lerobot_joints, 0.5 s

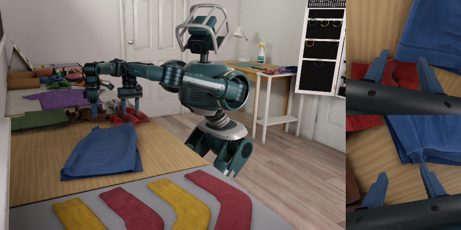R joints 98 40 -89 85 96 -97 -107, 520 -212 890, 0 -1 -100, 46 89 -1, 54. L joints 107 -8 -93 81 107 -89 -17, 373 -127 892, 1 2 -100, 97 -26 0, 48. Torso joints 246. Base. Camera 1070 1153 1337, -57 -77 -30, -81 59 1
{"right_j1.pos": 98.5, "right_j2.pos": 39.5, "right_j3.pos": -88.7, "right_j4.pos": 85.0, "right_j5.pos": 95.8, "right_j6.pos": -97.5, "right_j7.pos": -106.9, "right_grip.pos": 50, "left_j1.pos": 106.8, "left_j2.pos": -7.9, "left_j3.pos": -93.2, "left_j4.pos": 80.9, "left_j5.pos": 106.9, "left_j6.pos": -88.8, "left_j7.pos": -17.0, "left_grip.pos": 44, "t1.pos": 245.6, "forward.pos": 0.0, "left.pos": 0.0, "turn_left.pos": 0.0}

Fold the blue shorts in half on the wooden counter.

{"right_j1.pos": 97.6, "right_j2.pos": 39.7, "right_j3.pos": -88.4, "right_j4.pos": 86.1, "right_j5.pos": 95.2, "right_j6.pos": -97.0, "right_j7.pos": -113.1, "right_grip.pos": 50, "left_j1.pos": 105.6, "left_j2.pos": -9.9, "left_j3.pos": -93.3, "left_j4.pos": 79.4, "left_j5.pos": 105.8, "left_j6.pos": -88.5, "left_j7.pos": -21.3, "left_grip.pos": 44, "t1.pos": 245.5, "forward.pos": 0.0, "left.pos": 0.0, "turn_left.pos": 0.0}
